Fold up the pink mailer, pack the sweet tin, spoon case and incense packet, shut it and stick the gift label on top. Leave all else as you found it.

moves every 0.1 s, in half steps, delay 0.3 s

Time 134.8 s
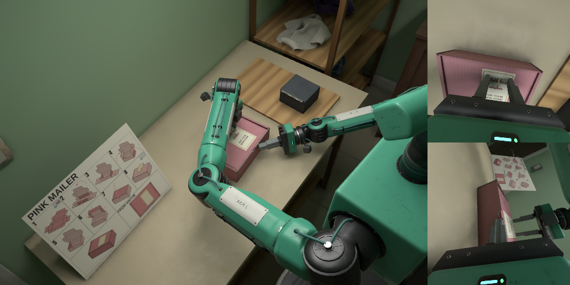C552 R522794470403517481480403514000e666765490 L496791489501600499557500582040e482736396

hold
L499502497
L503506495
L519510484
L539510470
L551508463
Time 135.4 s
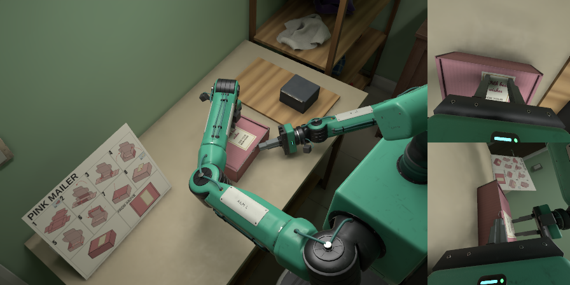C552 R522794470403517481480403514000e665765490 L496791489501600499557500582040e482736397

L555508461498502499500
L555510461
L553510460
L555510461
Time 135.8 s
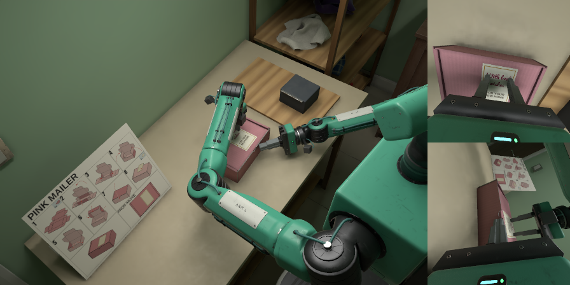C552 R523794470403517481480403514000e666765490 L501791485500600501557500582040e480739394

L551508463
L535508474
hold
hold
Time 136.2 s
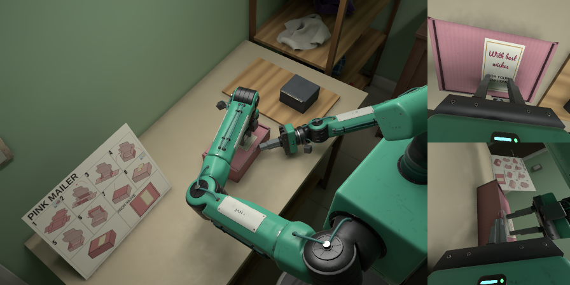C552 R523794470403517481481403514000e666765490 L510792479500600501557500582040e479742390

hold
R520468510500500500540 L500462493498500499520
R542438528500500500540 L496418488
R554428545501500498540 L478400468e466456486
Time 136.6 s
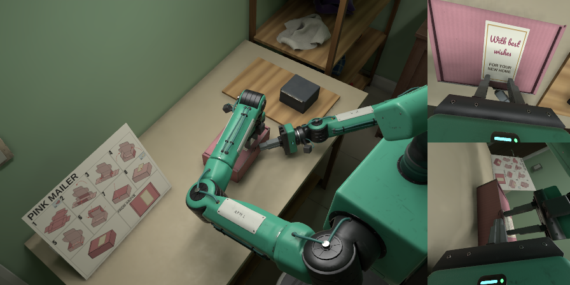C552 R523794470403517481480403514000e666765490 L516792475500600501557500582040e479744389

R553438556500500500539 L463420442e446450462
R547444561 L446438423e433448440
R546444566 L440448414e434456427
R548444567 L439452411e435446418
